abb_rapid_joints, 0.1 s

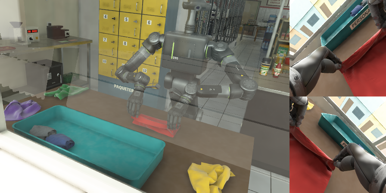R joints 35 29 -52 108 12 -68 44, 500 -79 866, 19 5 -98, 95 24 20, 0, tips 15 38 125, 22 49 125, 2 49 125, -13 47 122, -28 48 109. L joints 56 44 -81 111 17 -62 70, 494 127 861, 19 -4 -98, -97 17 -19, 0, tips 14 -42 125, 21 -53 127, 2 -51 125, -13 -47 121, -28 -49 110. Torso joints 331. Base. Camera 1541 459 1463, -84 -40 -38, -46 88 9
T_ROB_R: MoveAbsJ [35.0,28.8,-52.0,107.8,12.4,-68.1,44.3], vmax, fine, tool0;
T_ROB_R: g_MoveTo 0.0;
T_ROB_R: Set_thumb [14.5,37.8,124.8];
T_ROB_R: Set_index [21.7,49.4,125.4];
T_ROB_R: Set_middle [2.3,48.9,125.4];
T_ROB_R: Set_ring [-12.6,47.1,121.8];
T_ROB_R: Set_little [-28.1,48.5,109.5];
T_ROB_L: MoveAbsJ [56.2,43.7,-80.9,110.8,16.6,-61.6,70.4], vmax, fine, tool0;
T_ROB_L: g_MoveTo 0.0;
T_ROB_L: Set_thumb [13.8,-42.0,124.7];
T_ROB_L: Set_index [21.3,-53.2,126.5];
T_ROB_L: Set_middle [1.9,-50.5,125.4];
T_ROB_L: Set_ring [-12.8,-47.1,121.4];
T_ROB_L: Set_little [-27.7,-48.7,109.6];
Set_torso [331.3];
Set_base [0.0,0.0,0.0];

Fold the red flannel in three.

T_ROB_R: MoveAbsJ [34.6,28.9,-52.0,108.3,11.8,-68.1,44.6], vmax, fine, tool0;
T_ROB_R: Set_thumb [19.6,75.6,105.2];
T_ROB_R: Set_index [18.1,27.5,114.9];
T_ROB_R: Set_middle [4.9,38.8,119.8];
T_ROB_R: Set_ring [-12.6,47.0,121.8];
T_ROB_R: Set_little [-28.0,48.5,109.5];
T_ROB_L: MoveAbsJ [56.3,43.9,-81.3,111.3,16.5,-61.7,70.8], vmax, fine, tool0;
T_ROB_L: g_MoveTo 0.5;
T_ROB_L: Set_thumb [19.8,-80.2,103.8];
T_ROB_L: Set_index [19.1,-28.6,115.3];
T_ROB_L: Set_middle [4.6,-39.9,120.0];
T_ROB_L: Set_ring [-12.7,-47.2,121.1];
T_ROB_L: Set_little [-27.6,-48.7,109.6];
